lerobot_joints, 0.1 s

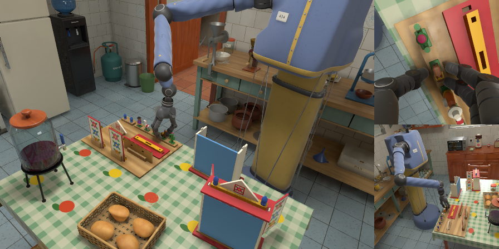R joints 70 48 -104 102 -59 -25 152, 685 -297 49, 13 -1 -99, 97 -22 13, 29, tips 0 -27 176, 15 25 178, -15 24 178. Torso joints 899. Base. Camera 1374 647 880, -57 -62 -55, -76 65 6
{"j1.pos": 69.7, "j2.pos": 48.0, "j3.pos": -104.2, "j4.pos": 101.5, "j5.pos": -58.6, "j6.pos": -25.1, "j7.pos": 151.7, "grip.pos": 19, "thumb_x.pos": 0.0, "thumb_y.pos": -26.7, "thumb_z.pos": 176.3, "index_x.pos": 15.2, "index_y.pos": 25.1, "index_z.pos": 177.8, "middle_x.pos": -15.2, "middle_y.pos": 24.4, "middle_z.pos": 177.8, "t1.pos": 899.4, "forward.pos": 0.0, "left.pos": 0.0, "turn_left.pos": 0.0}

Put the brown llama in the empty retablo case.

{"j1.pos": 71.0, "j2.pos": 47.4, "j3.pos": -106.0, "j4.pos": 101.7, "j5.pos": -58.5, "j6.pos": -25.3, "j7.pos": 147.9, "grip.pos": 19, "thumb_x.pos": 0.0, "thumb_y.pos": -27.1, "thumb_z.pos": 176.2, "index_x.pos": 15.2, "index_y.pos": 25.4, "index_z.pos": 177.7, "middle_x.pos": -15.2, "middle_y.pos": 24.9, "middle_z.pos": 177.8, "t1.pos": 900.1, "forward.pos": 0.0, "left.pos": 0.0, "turn_left.pos": 0.0}
